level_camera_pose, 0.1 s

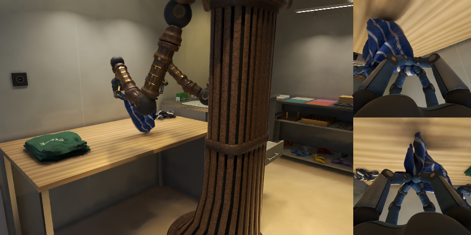R -179 242 1764, -27 93 26, -96 -26 -5, 9, tips 0 -16 174, 12 -1 172, -1 13 172, -13 -1 172. L -357 242 1684, -1 82 57, -70 40 -59, 2, tips 0 12 175, 9 2 173, 2 -10 174, -10 3 174. Base. Camera 1319, 0 22 98, 100 0 0
R455560691473593526404474495009t500500500i500500500m500500500r500500500 L411560671499582557430540441002t500500500i500500500m500500500r500500500 B500500500

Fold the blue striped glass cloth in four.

R456556692471591529404471495000t500521486i473501480m501471479r529501479 L413556669494582557436541435000t500478484i469499474m498534472r533497472
